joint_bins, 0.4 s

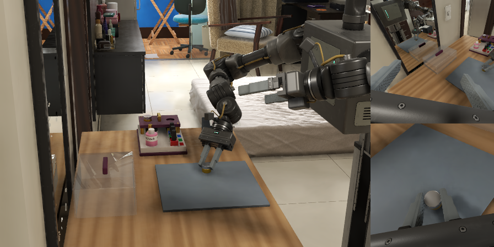R joints 59 38 -88 124 -30 -44 -93, 473 -54 874, 47 57 -67, 77 -64 0, 28. L joints 19 72 34 126 -70 17 -106, 460 395 1244, 71 -62 -32, -70 -61 -38, 110. Torso joints 744. Base. Camera 801 1455 1577, -16 -93 -34, -99 16 1

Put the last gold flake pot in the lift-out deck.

145 145 132 147 105 123 167 50 128 128 128 128 128 128 129 255 128 128 128 128
